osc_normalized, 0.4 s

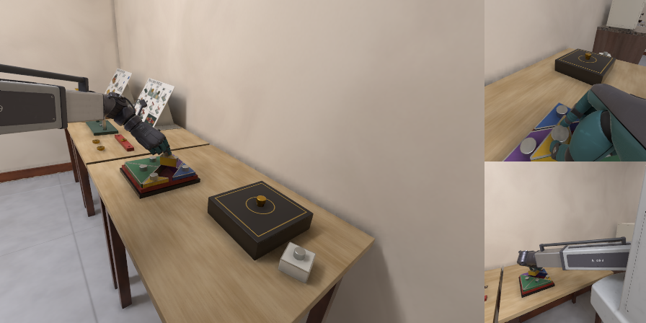R 543 449 106, 49 25 -83, 44 -90 -1, 5, tips 16 28 122, 16 64 122, 7 33 70, -8 29 64, -17 31 56. Base. Camera 376 -388 448, 48 78 -40, 87 -48 11

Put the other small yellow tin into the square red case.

[-0.001, 0.003, -0.062, 0.000, 0.000, 0.000, 1.00, 0.000, 0.000, 0.000, 0.000, 0.000, 0.000, 0.000, 0.000, 0.000, 0.000, 0.000, 0.000, 0.000, 0.000, 0.000, 0.000, 0.000, 0.000]
